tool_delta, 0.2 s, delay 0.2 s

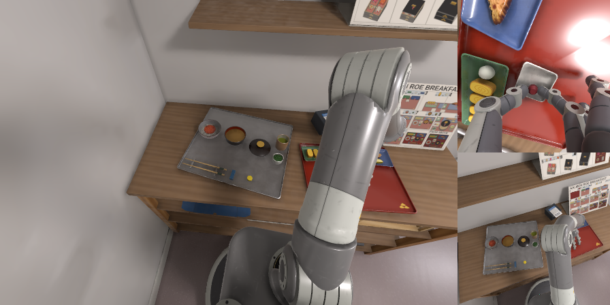R 508 731 421, 0 100 0, 28 0 -96, 16, tips 0 -22 176, 30 105 171, 0 17 178, -30 105 171. Base. Camera 766, 0 82 57, 100 0 0

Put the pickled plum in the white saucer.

R500500500500500500507t500496500i500500500m500504500r500500500 B500500500
